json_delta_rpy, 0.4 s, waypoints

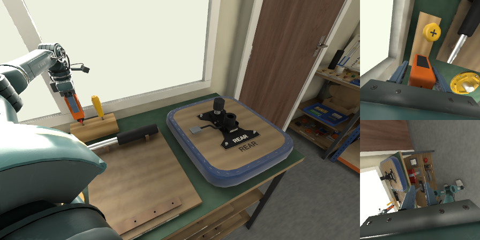R 405 -418 292, 34 54 -77, -33 -70 -63, 24. L 293 757 175, -2 0 -100, -37 -93 1, 60. Base. Head 38 38. Camera 97 53 557, 62 49 -61, 62 -79 0

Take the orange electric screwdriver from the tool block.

{"right": {"position": {"x": -0.2, "y": -0.2, "z": -0.1}}, "left": {"position": {"x": -0.4, "y": 0.1, "z": -10.3}, "rotation": {"roll": 0.0, "pitch": -0.1, "yaw": 0.0}}}
